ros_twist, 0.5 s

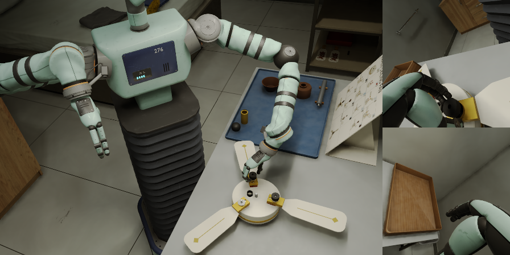R 470 -239 1336, 0 0 -100, 100 0 0, 81, tips 13 -10 103, 18 89 104, 3 90 105. L 421 222 903, -1 1 -100, -15 99 2, 35, tips 12 -16 104, 18 -63 105, 4 -63 105. Base. Camera 1167 -215 1938, -71 21 -67, 37 92 -10

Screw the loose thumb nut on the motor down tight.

right_twist: {linear: {x: 0.001, y: -0.001, z: 0.000}, angular: {x: 0.00, y: 0.00, z: 0.00}}
right_gripper: {position: 0.081}
right_thumb: {thumb_x: 0.000, thumb_y: 0.000, thumb_z: 0.000}
right_index: {index_x: 0.000, index_y: 0.000, index_z: 0.000}
right_middle: {middle_x: 0.000, middle_y: 0.000, middle_z: 0.000}
left_twist: {linear: {x: -0.001, y: -0.001, z: -0.001}, angular: {x: 0.00, y: -0.01, z: 1.45}}
left_gripper: {position: 0.035}
left_thumb: {thumb_x: 0.000, thumb_y: 0.000, thumb_z: 0.000}
left_index: {index_x: 0.000, index_y: 0.000, index_z: 0.000}
left_middle: {middle_x: 0.000, middle_y: 0.000, middle_z: 0.000}
cmd_vel: {linear: {x: 0.000, y: 0.000}, angular: {z: 0.000}}
